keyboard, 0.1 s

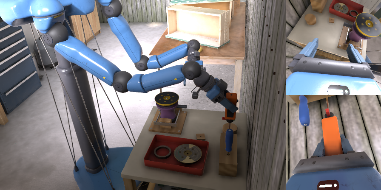R 292 657 947, 71 68 -20, 28 0 96, 46. L 194 758 1333, -10 64 -76, -99 0 13, 94. Base. Camera 1720, -6 51 86, 99 11 0

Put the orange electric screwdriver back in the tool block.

R> x10
